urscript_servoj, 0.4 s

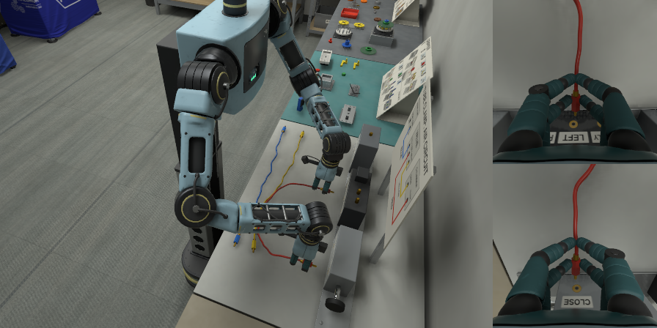R joints 8 46 -32 97 44 -83 -62, 383 -304 66, -6 -1 -100, 0 100 -1, 0, tips 19 -6 132, 19 9 132, -19 14 130, -19 -11 130. L joints 31 8 -65 79 33 -89 -32, 380 -3 69, -6 1 -100, 1 100 1, 0, tips 19 7 131, 19 -5 132, -19 -11 130, -19 14 131. Torso joints 921. Base. Camera 383 -790 949, -24 65 -72, 93 36 2
servoj([0.1378, 0.7957, -0.5641, 1.6906, 0.7689, -1.4428, -1.0902]) # right
rq_move(255) # right
set_thumb([0.019, -0.006, 0.132]) # right
set_index([0.019, 0.009, 0.132]) # right
set_middle([-0.019, 0.014, 0.130]) # right
set_ring([-0.019, -0.011, 0.130]) # right
servoj([0.5345, 0.1326, -1.1280, 1.3793, 0.5742, -1.5580, -0.5580]) # left
rq_move(255) # left
set_thumb([0.019, 0.007, 0.131]) # left
set_index([0.019, -0.005, 0.132]) # left
set_middle([-0.019, -0.011, 0.130]) # left
set_ring([-0.019, 0.014, 0.131]) # left
set_torso([0.921])
set_base([0.000, 0.000, 0.0000])

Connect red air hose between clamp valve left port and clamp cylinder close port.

servoj([0.1818, 0.7507, -0.5840, 1.6107, 0.7530, -1.4247, -1.1179]) # right
set_thumb([0.019, 0.026, 0.109]) # right
set_index([0.019, -0.033, 0.097]) # right
set_middle([-0.019, -0.027, 0.101]) # right
set_ring([-0.019, 0.028, 0.100]) # right
servoj([0.5553, 0.0934, -1.1242, 1.2739, 0.5743, -1.5040, -0.5928]) # left
set_thumb([0.019, -0.023, 0.110]) # left
set_index([0.019, 0.036, 0.097]) # left
set_middle([-0.019, 0.028, 0.100]) # left
set_ring([-0.019, -0.027, 0.102]) # left
